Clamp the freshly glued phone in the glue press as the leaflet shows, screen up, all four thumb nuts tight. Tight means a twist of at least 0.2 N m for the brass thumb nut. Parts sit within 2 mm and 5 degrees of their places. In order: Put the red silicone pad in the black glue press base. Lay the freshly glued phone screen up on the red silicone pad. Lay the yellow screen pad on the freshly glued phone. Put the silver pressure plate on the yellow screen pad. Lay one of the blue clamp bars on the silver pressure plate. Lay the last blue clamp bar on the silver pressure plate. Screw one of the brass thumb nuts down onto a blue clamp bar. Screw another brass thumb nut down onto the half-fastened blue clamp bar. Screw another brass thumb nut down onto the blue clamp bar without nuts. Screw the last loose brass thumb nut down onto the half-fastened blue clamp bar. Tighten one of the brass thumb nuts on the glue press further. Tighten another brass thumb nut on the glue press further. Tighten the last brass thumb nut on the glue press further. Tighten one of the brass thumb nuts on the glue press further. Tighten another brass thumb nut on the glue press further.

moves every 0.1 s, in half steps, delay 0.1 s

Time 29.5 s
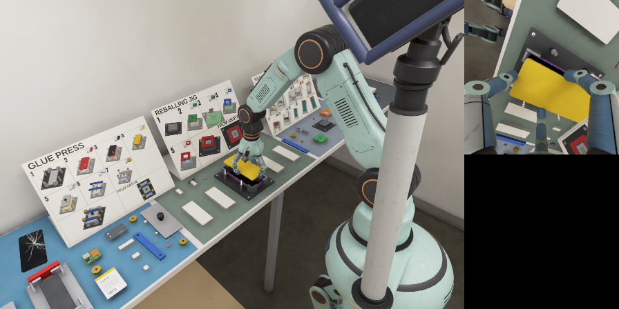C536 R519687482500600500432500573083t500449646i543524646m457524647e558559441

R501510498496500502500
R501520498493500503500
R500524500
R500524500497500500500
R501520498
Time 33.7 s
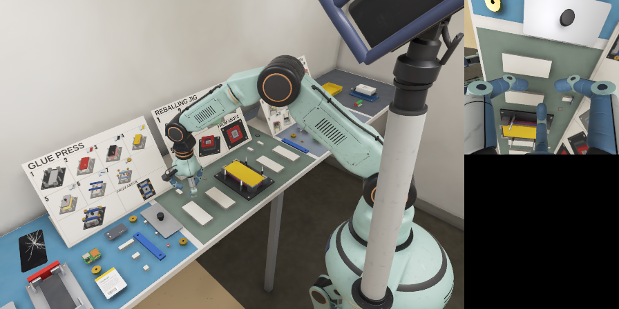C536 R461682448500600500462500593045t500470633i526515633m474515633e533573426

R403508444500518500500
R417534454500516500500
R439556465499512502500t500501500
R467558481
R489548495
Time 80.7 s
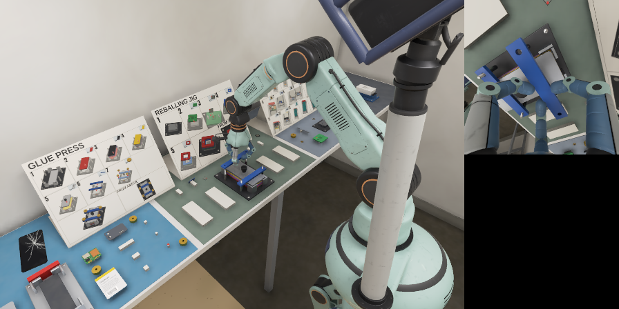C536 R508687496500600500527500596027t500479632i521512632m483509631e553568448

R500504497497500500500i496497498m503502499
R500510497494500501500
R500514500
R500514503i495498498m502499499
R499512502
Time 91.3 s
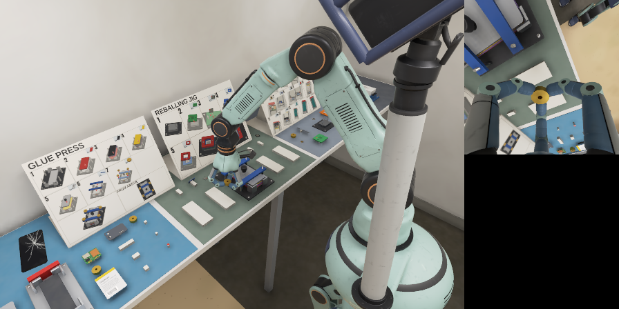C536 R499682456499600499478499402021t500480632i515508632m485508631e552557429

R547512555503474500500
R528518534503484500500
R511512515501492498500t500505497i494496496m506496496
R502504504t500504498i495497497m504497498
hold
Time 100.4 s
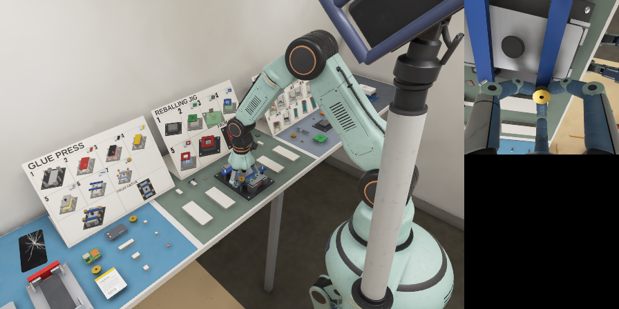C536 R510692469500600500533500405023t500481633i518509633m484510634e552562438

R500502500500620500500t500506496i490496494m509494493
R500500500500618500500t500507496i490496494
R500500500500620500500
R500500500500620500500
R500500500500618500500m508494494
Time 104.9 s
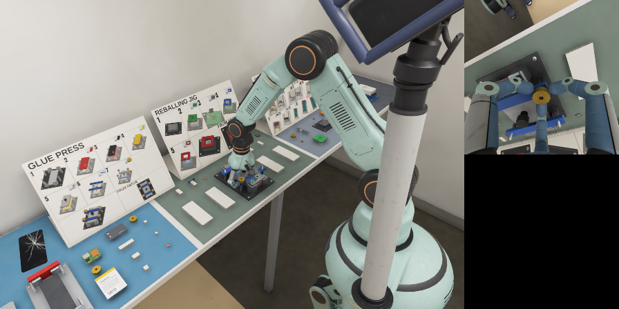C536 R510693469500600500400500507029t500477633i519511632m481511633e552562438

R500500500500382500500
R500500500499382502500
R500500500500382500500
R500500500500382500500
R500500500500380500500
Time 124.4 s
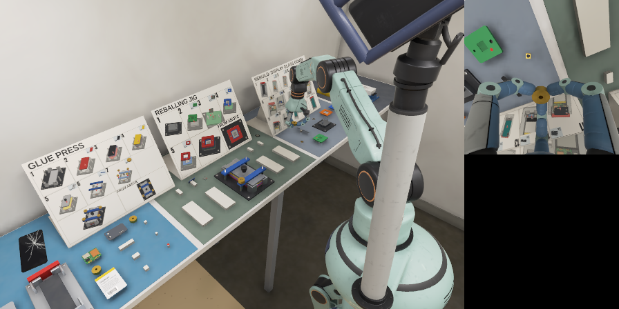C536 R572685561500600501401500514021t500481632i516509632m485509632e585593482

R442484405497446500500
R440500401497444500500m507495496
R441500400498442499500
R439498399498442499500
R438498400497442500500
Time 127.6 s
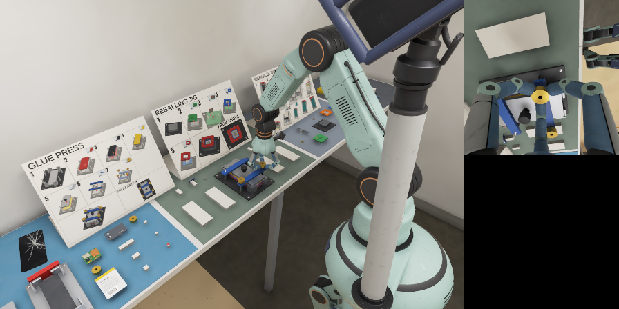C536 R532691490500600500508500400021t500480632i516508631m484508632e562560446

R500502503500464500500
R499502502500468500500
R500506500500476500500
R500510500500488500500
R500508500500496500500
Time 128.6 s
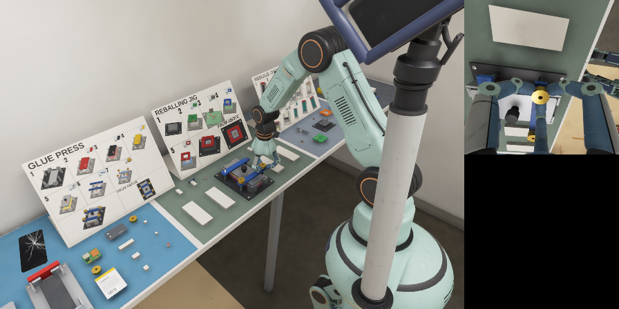C536 R532693490500600500533500406021t500480632i515508631m485508632e562561447

R499502502500618500500
R500502503500618500500
R500502503500620500500i491496495m507493495
R502502501500620500500
R502502501500618500500
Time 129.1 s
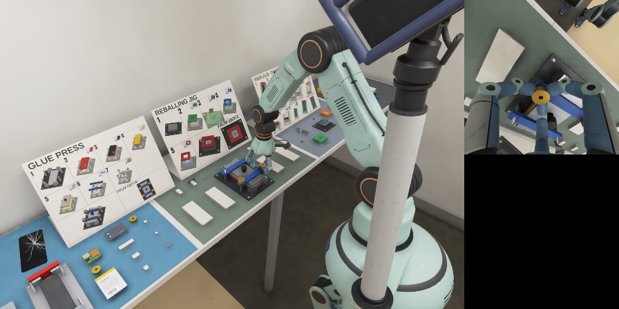C536 R531693490500600500431500428020t500481631i516508631m485509632e562562447

R502502501500620500500
R502502501500618500500
R503502500500620500500
R503502500500620500500
R503502500500620500500
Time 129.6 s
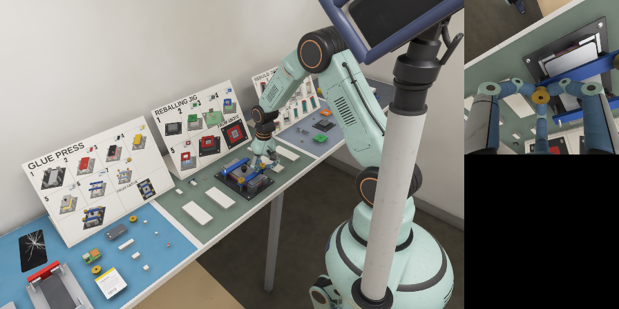C536 R531693491500600500405500532020t500481631i516509631m485509632e562562448

R501502498500618500500
R501502498500620500500
R502500497500618500500
R502500497500618500500
R500502497500620500500
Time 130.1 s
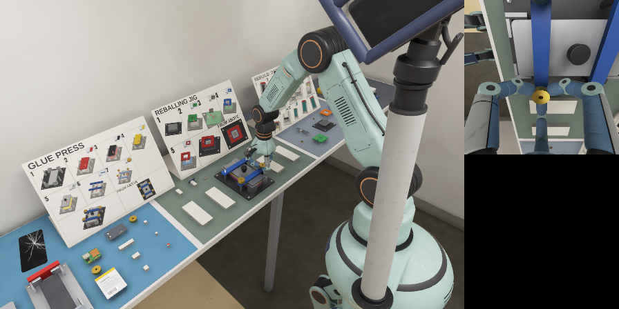C536 R531693491500600500487500599021t500481632i516509631m485509632e562562448

R500502497500620500500
R500500497502618501500
R500500497500620500500
R500502497500618500500
R497502498501620498500
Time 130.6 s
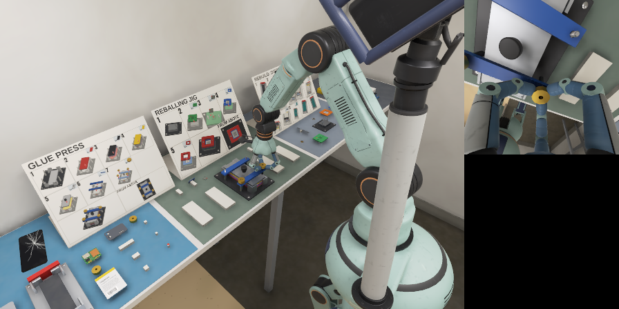C536 R532693491500600500584500554021t500481632i516509631m485509632e562562448

R497500498501618498500
R498500499500618500500t500504498i494496496m506494496
R497502500500618500500t500501500i498498499m502498499
R497502500500612500500t500499500i501500500m499500500
R497500500501568498500t500497500i502501500m498501500
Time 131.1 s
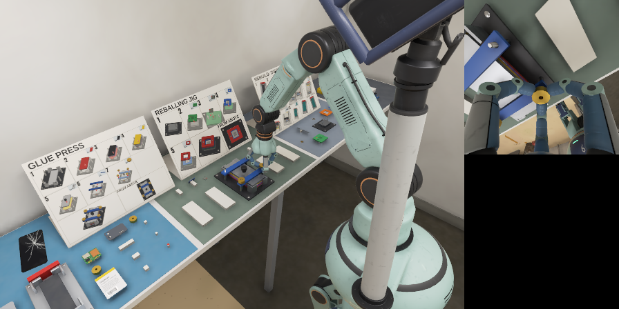C536 R532693490500600500586500449022t500480632i516509632m485509632e562562448

R497502500501524498500
hold
R500500500
R500500500500492500500
R500500500499450502500t500501500
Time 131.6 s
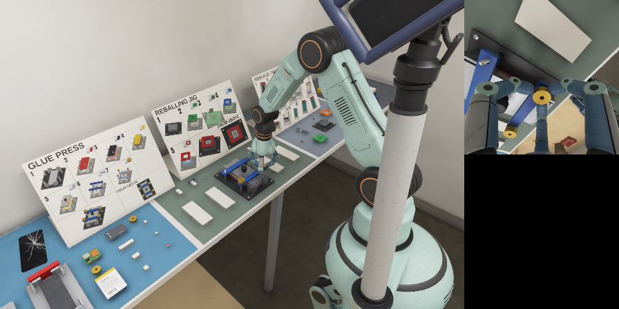C536 R531693490500600500574500433026t500478632i518510632m483510632e562562448

R500500500499404502500
R500498500500384500500
R500498500500382500500
R500500500500382500500
R499500502500380500500
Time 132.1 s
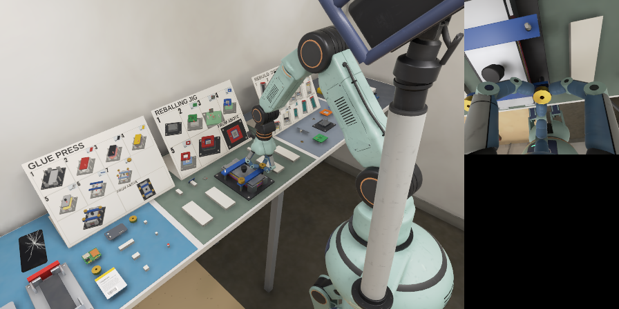C536 R531693490500600500598500518026t500479632i518510632m482510632e562562447

R500500500500380500500
R500500500499382502500
R500500500497382500500
R500500500498382499500
R500500500500380500500
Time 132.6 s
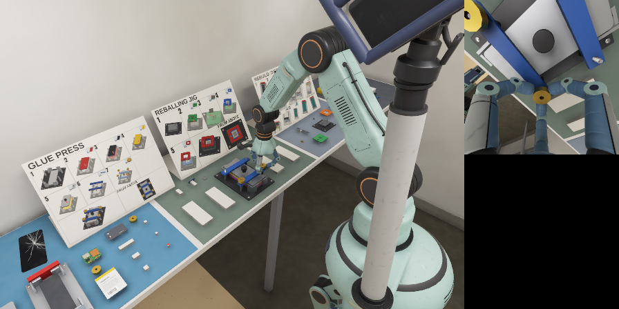C536 R531693490500600500526500597026t500479632i518510632m482510632e562562448

R500500500500382500500
R500500500500382500500
R498500499500382500500
R500500500500382500500
R500500500500380500500
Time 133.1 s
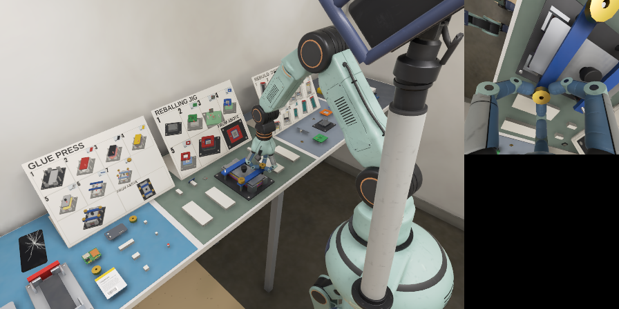C536 R531693490500600500425500566026t500479632i518510632m482510633e562561447

R500500500500380500500
R500500500498380499500
R500500500498382499500
R500500500500380500500
R500500500500380500500
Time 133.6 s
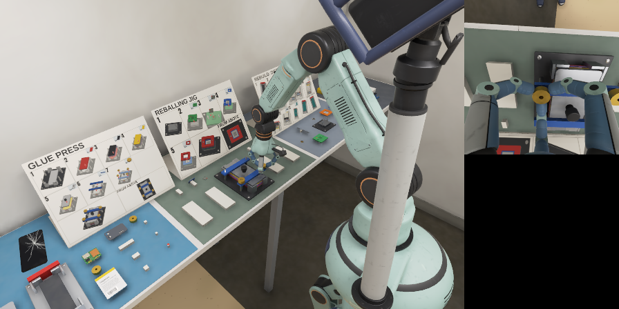C536 R531693490500600500408500461026t500479632i518510632m482510632e562562448

R500500500500380500500
R500500500500380500500
R500500500500382500500
R500500500500382500500
R500500500500400500500t500504501i496498501m504498500
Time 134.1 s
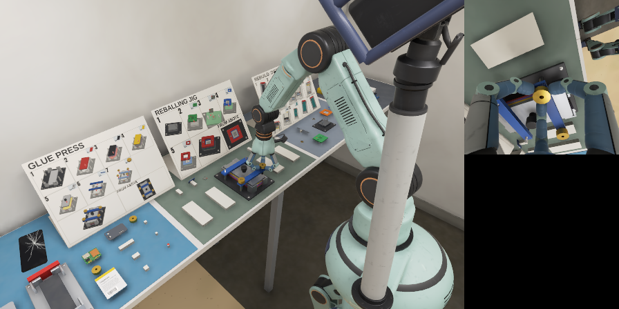C536 R531693490500600500496500400026t500479632i518510632m482510632e562562447

R500500500500480500500i500501501
R500500500500570500500t500504500m504498500
R500502500500610500500t500501499i497498498m502498498
R500502500500618500500t500503497i492495495m505495495
R500502500500620500500t500506495i490494493m508493493
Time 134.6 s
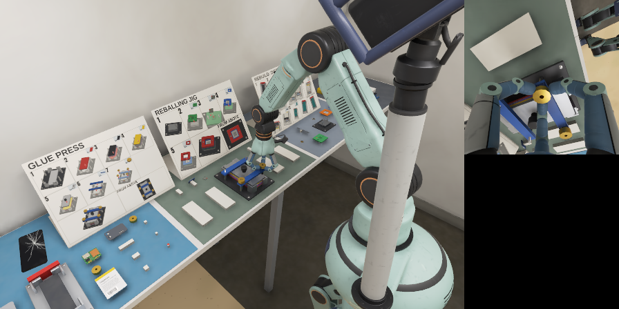C536 R531693490500600500469500405022t500481633i518510633m485510633e562562447

R500502500500620500500t500507496
R500500500500620500500i492496495
R500500500500620500500
R501500498500618500500i493496496
R501500498500618500500
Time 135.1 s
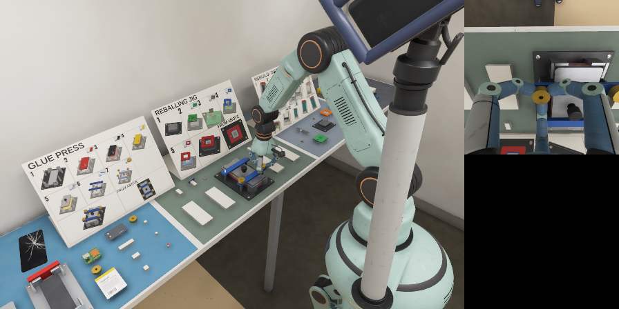C536 R531693491500600500401500488020t500481632i516509631m486509631e562562448

R501500498500618500500
R501498498500618500500
R500498497500620500500
R500500497500618500500
R500500497500620500500t500506496i493495496m507493495
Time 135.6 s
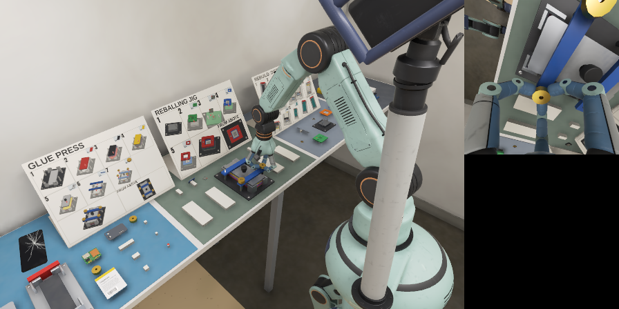C536 R531693491500600500445500584021t500481632i516510631m485509632e562562448

R498500499500620500500
R498498499501620498500
R498498499501620498500
R497500498502620501500
R498500499502618501500
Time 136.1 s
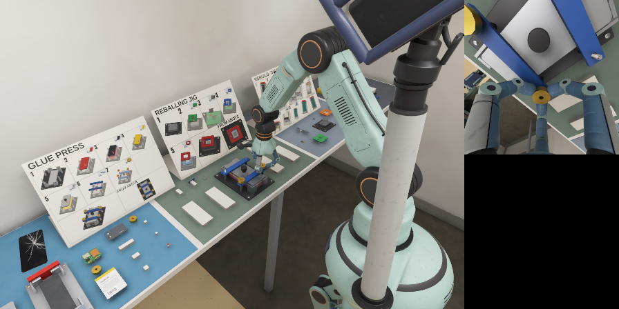C536 R532693490500600500552500586021t500481632i515510632m485509632e562562448

R498498499500620500500m507492494
R497498500500618500500
R497500500501620498500
R497498500501620498500t500505497i495496497m506494496
R497498500500618500500t500502499i498499499m502498499
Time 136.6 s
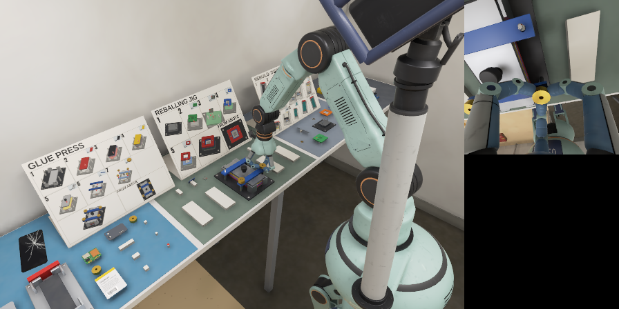C536 R532693490500600500600500490021t500481631i515510632m485509632e562562448

R497500500502612501500t500499500i501500500m499501500
R497500500500568500500t500497500i502501500m497501500
R499500502500524500500
R500500500
hold
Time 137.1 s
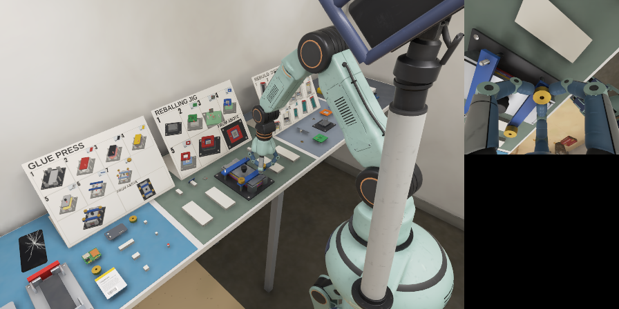C536 R531693490500600500573500432026t500478632i518511632m482510632e562562448

R500500500500490500500
R500500500500450500500
R500500500500406500500
R500500500500384500500
R500500500500382500500
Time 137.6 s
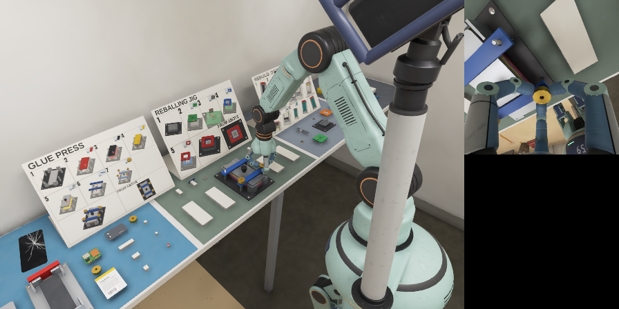C536 R531693490500600500596500473027t500478632i518511632m482510632e562562448

R500500500500380500500i501500500m499501500
R500500500500382500500
R500500500500380500500
R500500500500380500500
R500500500500380500500t500500501
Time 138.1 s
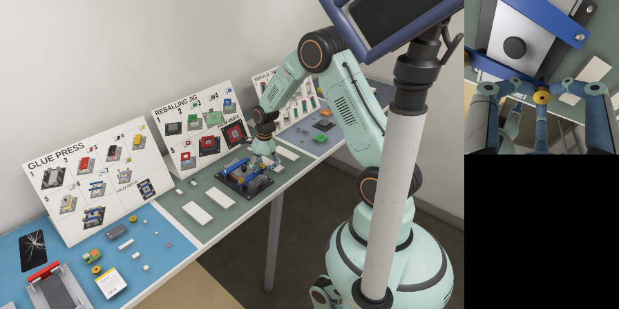C536 R531693490500600500566500575028t500478632i519511632m481511632e562562448

R500500500500380500500
R500500500498382499500
R500500500498382499500
R499500502500382500500
R502500501499382502500
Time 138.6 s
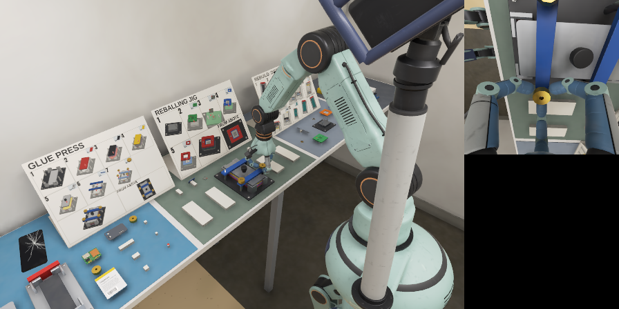C536 R531693490500600500461500592028t500478633i519511632m481511632e562562448

R500500500500380500500
R500500500500380500500
R500500500498382499500
R500500500500382500500
R500500500500382500500
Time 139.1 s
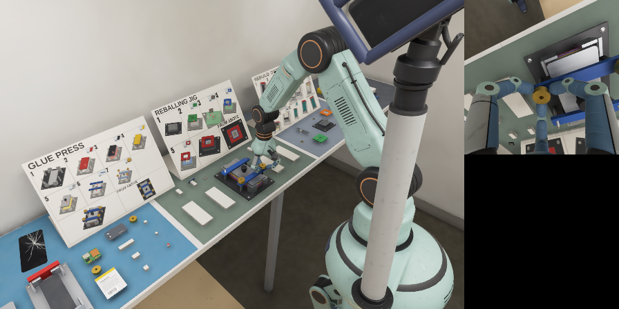C536 R531693490500600500400500504028t500478633i519511632m481511632e562562448

R500500500500380500500
R500500500500380500500
R500500500500382500500
R500500500500382500500
R500500500500382500500
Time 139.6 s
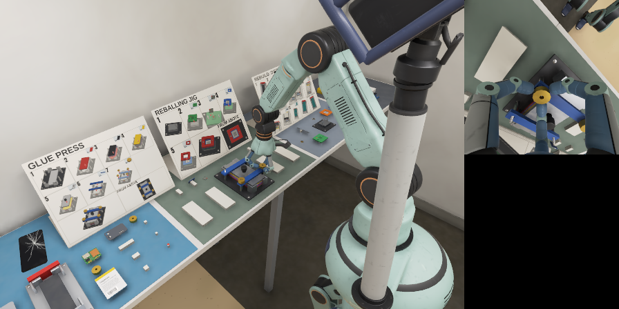C536 R531693490500600500453500412028t500478633i519511632m481511632e562562448

R500500500500382500500
R500500500500396500500t500505500i496497500m504498500
R500500500500480500500
R500500500500570500500
R500500500500612500500t500499500i499500500m500499500
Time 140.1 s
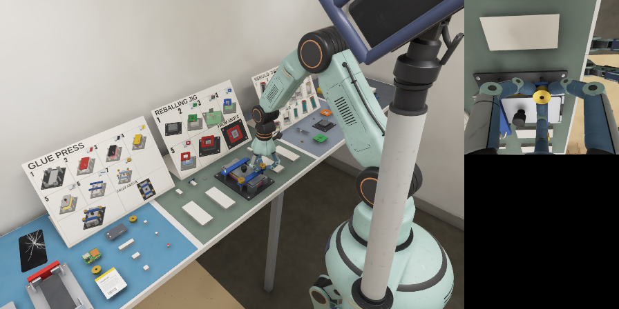C536 R531693490500600500512500401023t500481633i518510633m483510633e562562448

R500502500500620500500t500502498i495498497m503497498
R500502500500620500500t500505496i491496494m507495495
R500502500500618500500t500507495i490495493m510493493
R500500500500618500500t500507496m509493494
R500498500500618500500i491495495
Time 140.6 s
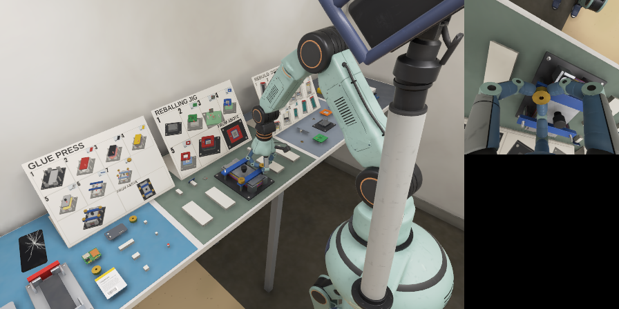C536 R531693490500600500416500446021t500482632i516509632m485510632e562562448

R500498500500618500500m508494495
R500498500500620500500
R500500500500620500500
R500500500500618500500
R500498500500618500500
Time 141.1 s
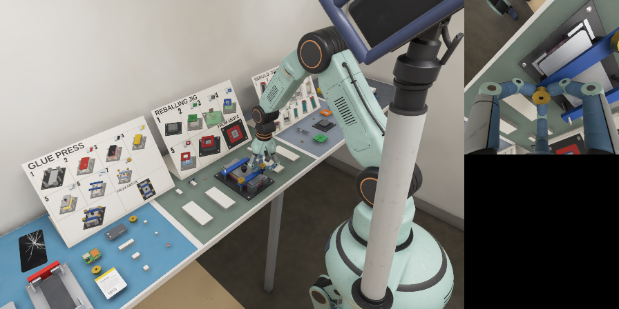C536 R531693490500600500414500552021t500481632i515509632m485510632e562562448

R500498500500620500500
R500500500500620500500i492496495m508493494
R500500500500618500500
R500498500500618500500
R498498499500618500500
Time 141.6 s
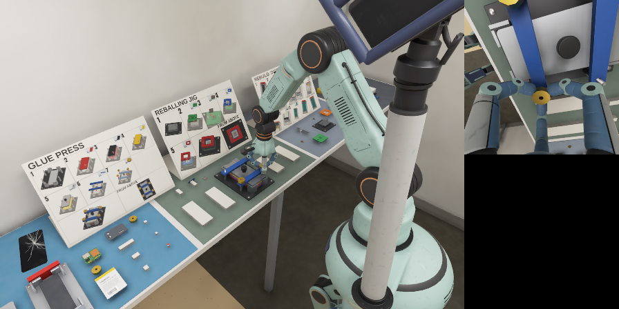C536 R531693491500600500510500600021t500481632i515509632m484509632e562562448

R498498499500620500500
R498498499501620498500
R498498499501620498500
R498498499502618501500
R498498499502618501500
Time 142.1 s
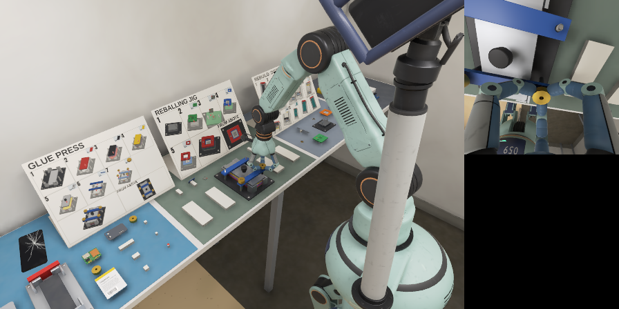C536 R531693490500600500594500534021t500482632i515510632m484510632e562562448

R498498499501618498500t500505497i494496496m506494495
R498498499501618498500t500502499i498498499m502498499
R498498499500612500500t500499500i501501500m499500500
R500498500500570500500t500497500i502502500m497501500
hold
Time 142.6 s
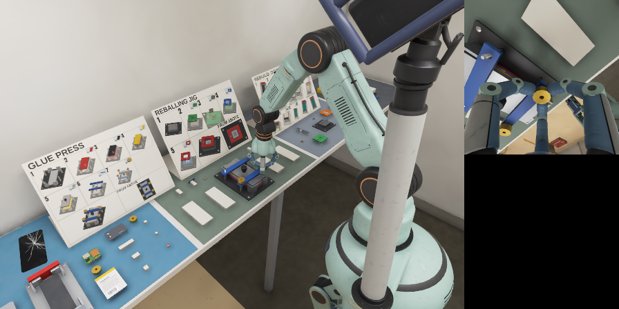C536 R531693490500600500576500435024t500480632i517510633m484511632e562562448

R500500500500504500500
R500500500500500500500t500499500i501500500
R500500500500492500500i501500500
R500500500500450500500i501500500
R500500500500404500500t500499500i501500500
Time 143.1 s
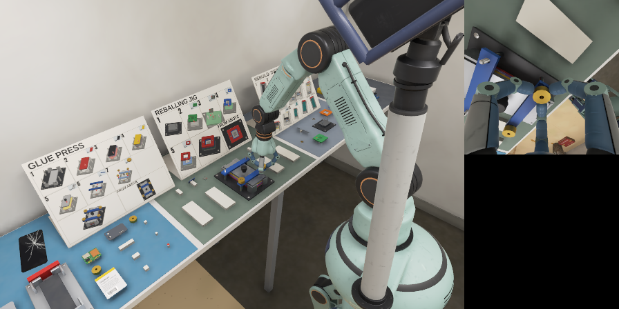C536 R531693490500600500578500437027t500478632i518511632m481511632e562562448

R500500500500384500500
R500500500500380500500m499500500
R500500500500382500500
R500500500500382500500
R500500500500380500500
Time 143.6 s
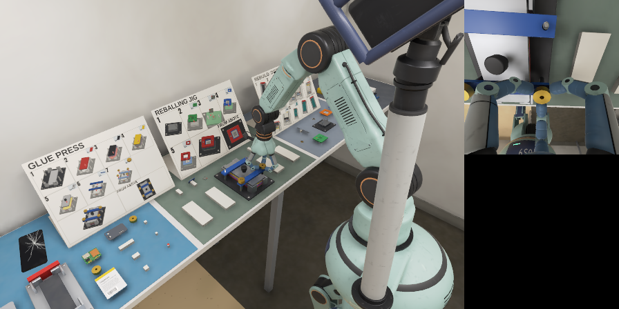C536 R531693490500600500592500539029t500478632i519511632m481511632e562562448

R500500500498380499500
R500500500498382499500
R500502500499382502500
R500500500499380502500
R500500500500380500500
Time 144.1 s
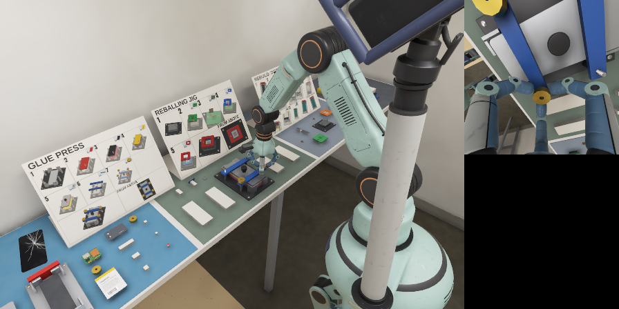C536 R531693490500600500505500600029t500478632i519511632m480511632e562562448

R500500500500380500500
R500500500500382500500
R500500500500382500500
R500500500498380499500
R500500500498382499500
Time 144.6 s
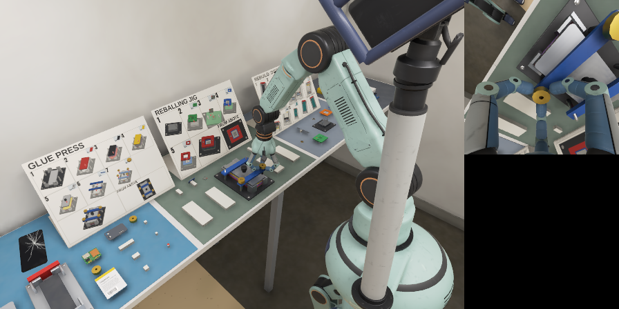C536 R531693490500600500412500547029t500478632i519511632m480511632e562562448

R499500502500382500500
R500500500500382500500
R500500500500380500500
R500500500500380500500
R500500500500380500500
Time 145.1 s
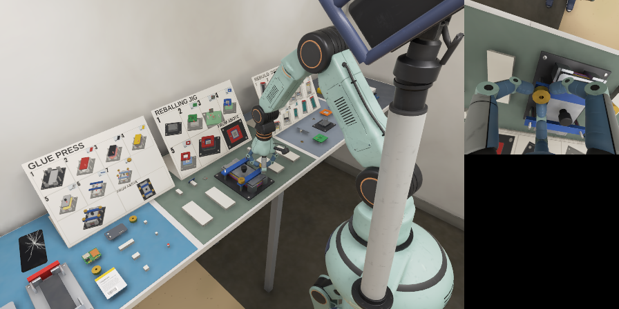C536 R531693490500600500420500441029t500478632i519511632m480511632e562562448

R500500500500382500500
R500500500500382500500
R500500500500382500500
R500500500500396500500t500505500i496497500m504498500
R500500500500480500500
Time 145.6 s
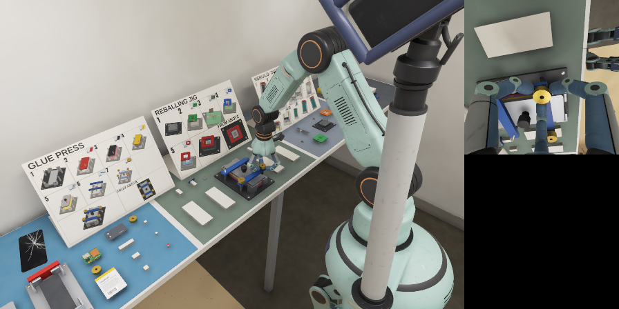C536 R531693490500600500517500401029t500478632i519511632m481511632e562562448

R500500500500570500500i498499500
R500502500500612500500t500499500m500500501
R500502500500620500500t500501498i495498497m503497497
R500502500500620500500t500505497i491496495m507495495
R500500500500618500500t500508496i489494494m510494494
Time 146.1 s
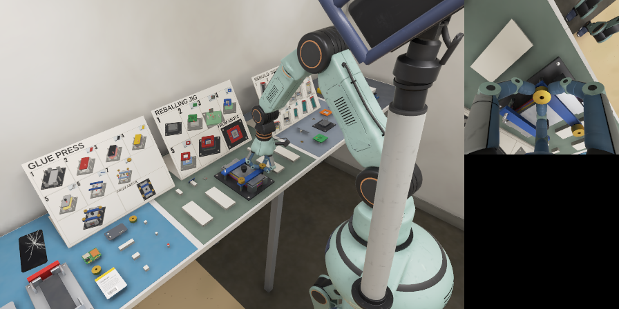C536 R531693490500600500448500414023t500480632i517509633m484509632e562562448

R500500500500620500500i490495494m509495495
R498500499500620500500m508496495
R498498499500618500500
R498498499500618500500
R498500499500618500500
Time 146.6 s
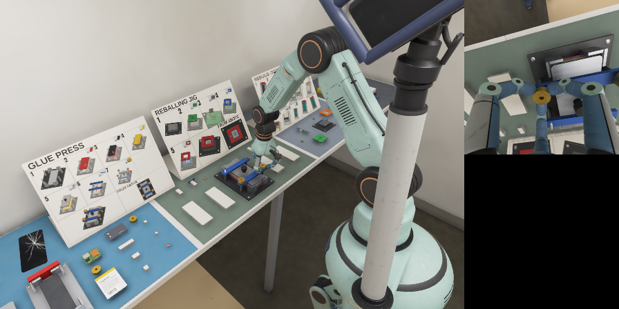C536 R531693490500600500400500510021t500481632i516508632m484509632e562562448

R500500500500618500500
R500498500500620500500
R498498499501618498500
R498500499500618500500
R499498502500620500500
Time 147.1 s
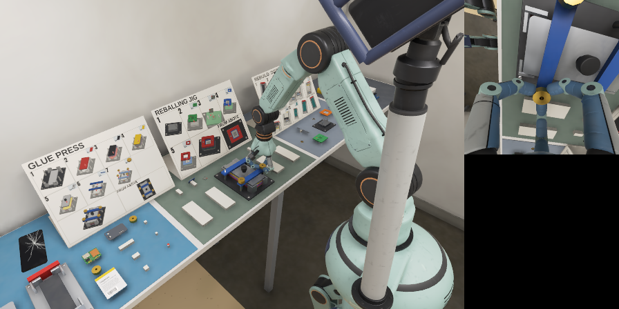C536 R531693490500600500465500594021t500482632i516509632m484509632e562562448

R499498502500620500500
R500500500500620500500
R500498500500618500500
R500498500501618498500t500506496m508494495
R500498500501618498500
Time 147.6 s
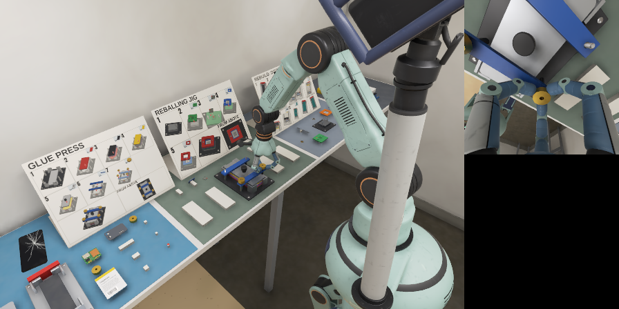C536 R531693490500600500570500572021t500482632i516508632m484510632e562562448

R500498500500620500500
R500498500500620500500
R500498500501620498500t500504497i493498496m506495496
R500498500501618498500t500502499i497499499m502498499
R498498499502610501500t500499500i501500500m499501500
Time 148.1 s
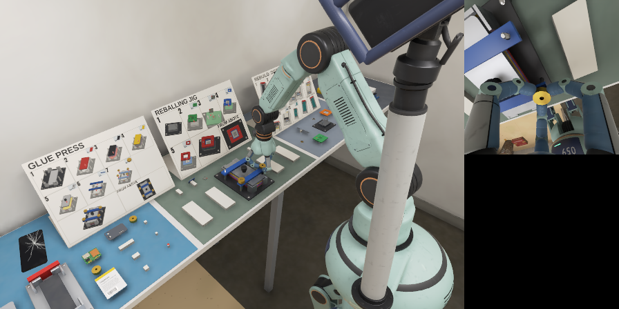C536 R531693491500600500595500468021t500482632i516508632m484510632e561562448

R500498500502568501500t500497500i503501500m497502500
R501500498500524500500
hold
hold
R500500500500454500500
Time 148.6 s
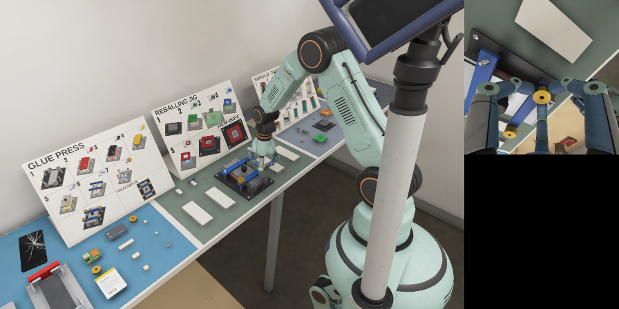C536 R531693490500600500574500432027t500479632i519509633m481512632e562562448

R500500500500406500500
R500500500500388500500i500501500
R500500500500388500500t500499500
R500500500500388500500t500499501i500501500
R500500500500388500500i500501500
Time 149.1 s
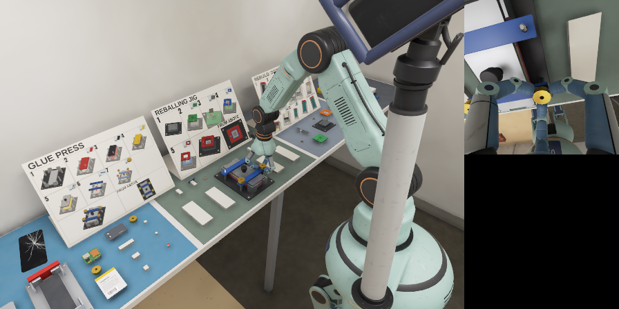C536 R531693490500600500599500513028t500478632i519510633m481512632e562562448

R500500500500388500500
R500500500500386500500
R500500500500388500500
R500500500500390500500
R500500500498390499500
